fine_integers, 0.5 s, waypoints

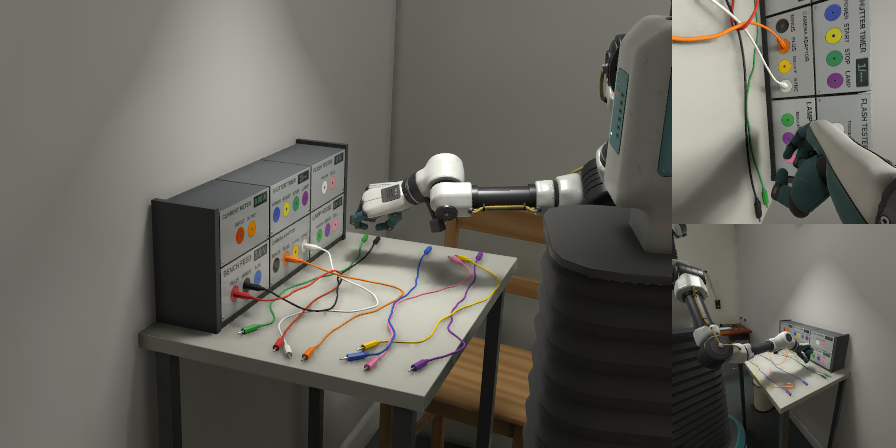R 462 -523 64, 29 -60 -74, 94 34 10, 6, tips 17 32 107, 18 62 108, 6 43 74, -10 40 66, -21 39 59. Base. Camera 275 1207 621, 14 -94 -30, -99 -16 2
46235,-52317,6438,14514,19811,-4413,554,1731,3205,10652,1792,6208,10793,623,4310,7370,-955,3996,6617,-2128,3940,5946,0,0,0

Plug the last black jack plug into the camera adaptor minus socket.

45930,-61715,4133,17806,18241,-4569,550,1735,3195,10652,1791,6178,10788,618,4315,7384,-950,3989,6612,-2112,3914,5906,8,-13,1
